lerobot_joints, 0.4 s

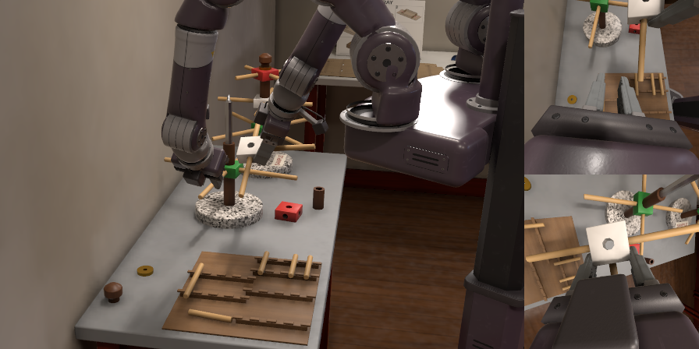R joints -52 18 66 67 -65 34 74, 407 69 253, 51 -16 -84, 45 -79 42, 57. L joints 35 36 45 91 75 48 2, 408 238 233, 34 -64 -69, -92 -37 -12, 24. Torso joints 872. Base. Camera -474 1156 763, 58 -72 -38, -77 -63 1
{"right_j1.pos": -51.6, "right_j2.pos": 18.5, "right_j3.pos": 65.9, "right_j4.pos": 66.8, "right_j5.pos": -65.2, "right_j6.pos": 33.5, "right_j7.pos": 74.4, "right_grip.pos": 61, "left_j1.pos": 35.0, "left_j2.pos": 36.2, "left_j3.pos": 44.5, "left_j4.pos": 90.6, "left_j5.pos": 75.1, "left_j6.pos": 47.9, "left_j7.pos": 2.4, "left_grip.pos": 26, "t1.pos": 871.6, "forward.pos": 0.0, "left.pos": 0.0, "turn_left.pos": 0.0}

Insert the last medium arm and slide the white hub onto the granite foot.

{"right_j1.pos": -49.1, "right_j2.pos": 32.1, "right_j3.pos": 45.9, "right_j4.pos": 70.3, "right_j5.pos": -41.3, "right_j6.pos": 41.9, "right_j7.pos": 34.1, "right_grip.pos": 50, "left_j1.pos": 40.0, "left_j2.pos": 62.1, "left_j3.pos": 41.3, "left_j4.pos": 70.3, "left_j5.pos": 73.9, "left_j6.pos": 46.6, "left_j7.pos": 5.3, "left_grip.pos": 25, "t1.pos": 871.7, "forward.pos": 0.1, "left.pos": 0.0, "turn_left.pos": 0.0}
